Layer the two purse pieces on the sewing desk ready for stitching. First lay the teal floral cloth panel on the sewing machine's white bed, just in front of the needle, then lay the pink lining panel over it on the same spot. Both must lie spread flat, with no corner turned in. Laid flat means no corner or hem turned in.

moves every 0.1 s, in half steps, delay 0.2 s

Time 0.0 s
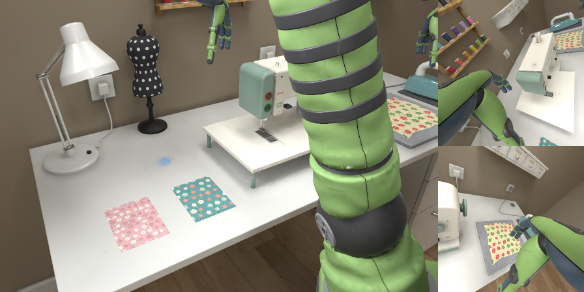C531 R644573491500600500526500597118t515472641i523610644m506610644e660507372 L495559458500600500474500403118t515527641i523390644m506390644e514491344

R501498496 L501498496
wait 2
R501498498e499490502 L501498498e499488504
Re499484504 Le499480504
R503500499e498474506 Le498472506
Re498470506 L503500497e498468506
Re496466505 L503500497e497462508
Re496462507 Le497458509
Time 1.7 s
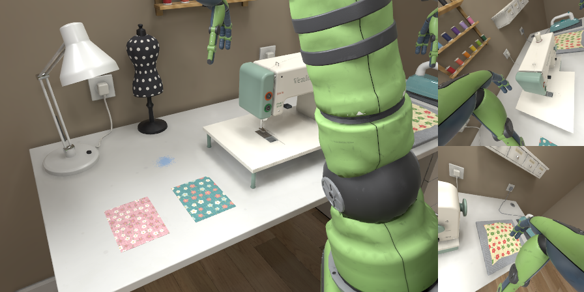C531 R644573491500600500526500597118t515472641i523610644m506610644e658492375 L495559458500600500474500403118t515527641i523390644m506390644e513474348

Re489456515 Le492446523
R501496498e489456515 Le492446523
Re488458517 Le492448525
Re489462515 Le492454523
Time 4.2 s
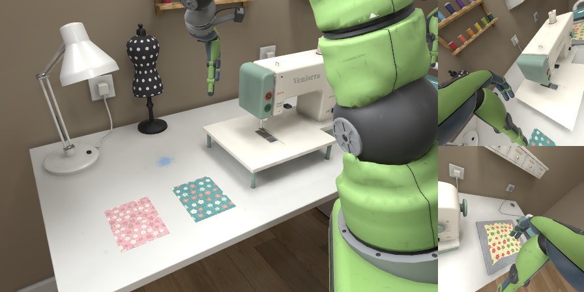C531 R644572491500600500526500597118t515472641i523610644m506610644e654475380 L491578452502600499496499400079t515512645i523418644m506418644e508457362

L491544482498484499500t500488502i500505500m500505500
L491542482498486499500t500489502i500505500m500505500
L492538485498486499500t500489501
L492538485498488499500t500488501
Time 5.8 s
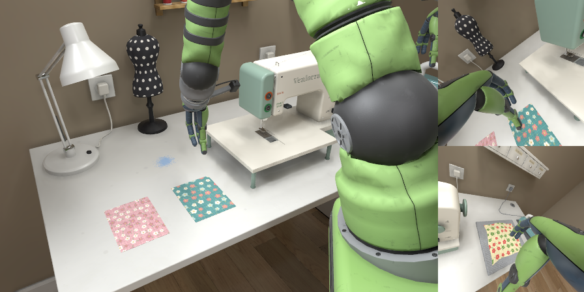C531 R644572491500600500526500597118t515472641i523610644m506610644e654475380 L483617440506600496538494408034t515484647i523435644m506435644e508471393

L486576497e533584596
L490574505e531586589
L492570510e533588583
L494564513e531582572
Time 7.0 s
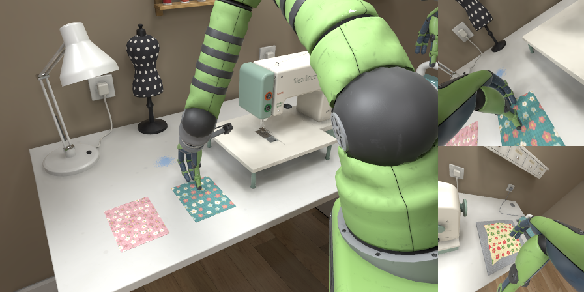C531 R644572491500600500526500597118t515472641i523610644m506610644e654475380 L478644441507600495550492414034t515484647i523435644m506435644e518499424

hold
L501496496
L501494496
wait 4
L503502499
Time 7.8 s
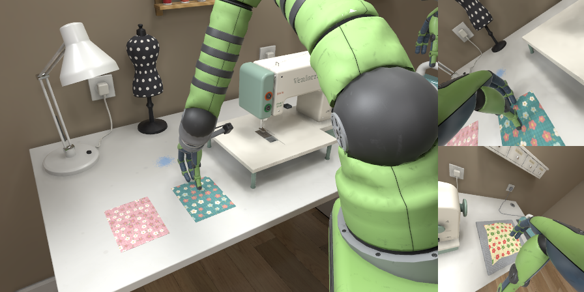C531 R644572491500600500526500597118t515472641i523610644m506610644e654475380 L478644440507600495550492414034t515484647i523435644m506435644e518498423

L503506499
L502510501
L502510501
L502510501503500499500
L503508499
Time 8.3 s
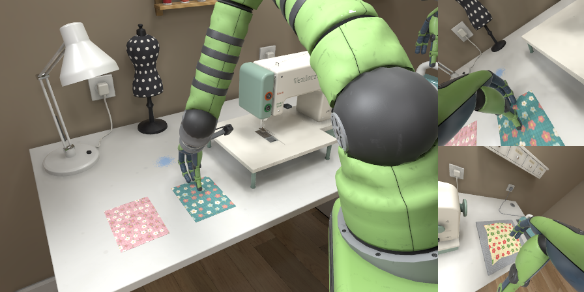C531 R644572491500600500526500597118t515472641i523610644m506610644e654475380 L478645441507600495550492414034t515484647i523435644m506435644e518499424

L501506496
L501506496500500500500
hold
L501504498
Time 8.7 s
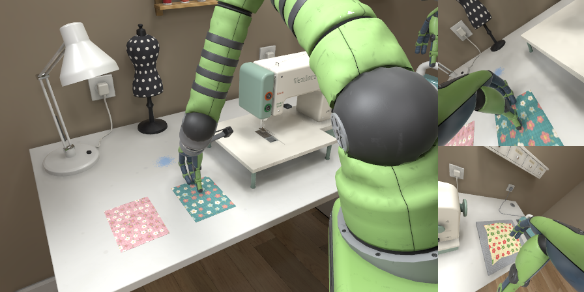C531 R644572491500600500526500597118t515472641i523610644m506610644e654475380 L478647441507600496550493414034t515484647i523435644m506435644e518501425

L501504498
L501506498
L501506498
hold
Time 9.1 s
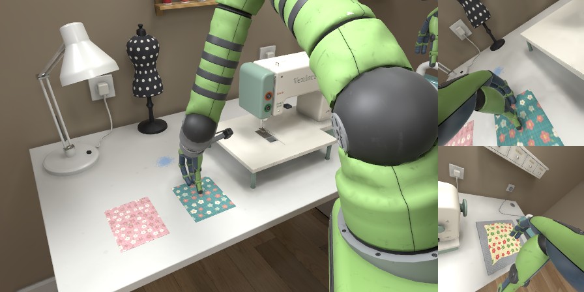C531 R644572491500600500526500597118t515472641i523610644m506610644e654475380 L478648441507600495550493414034t515484647i523435644m506435643e518502425

hold
Lt499499500
L501502496i500499501m500498501
hold
Lm501498502
Lt500497500i500500501m500500501
Lt500495500i500504501m500504501
Lt500495500
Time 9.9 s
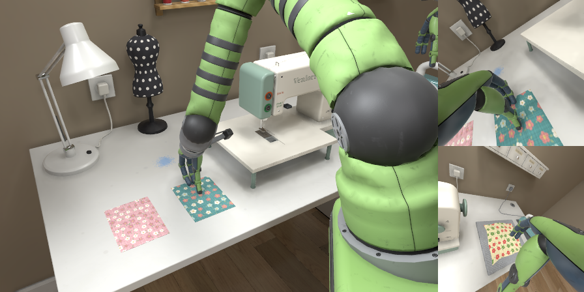C531 R644572491500600500526500597118t515472641i523610644m506610644e654475380 L478648441507600496550493414033t515484646i523435643m506435643e518503426

Lt500495500i500505500m500505500
L503502497t500495500i500505500m500505500
Lt500495500i500505500m500505500
Lt500495500i500504500m500504500
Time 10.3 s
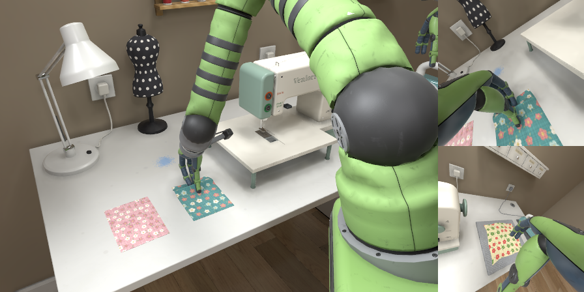C531 R644572491500600500526500597118t515472641i523610644m506610644e654475380 L478648441507600496550493414023t515478647i523441644m506441643e518503426

Lt500495500i500504500m500504500
L501502498t500495500i500504500m500504500
Li500504500m500504500
Lt500495499i500504500m500504500
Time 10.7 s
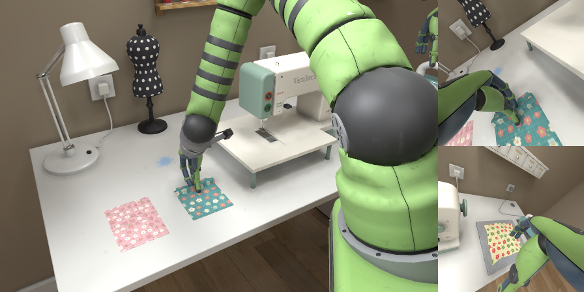C531 R644572491500600500526500597118t515472641i523610644m506610644e654475380 L478648441507600495550492414014t514475646i523447644m506446643e518503426

Li500504500m500504500
Lt500495499i500504500m500504500
Lt500495499i500504500m500504500
Lt500495499i500505500m500504500
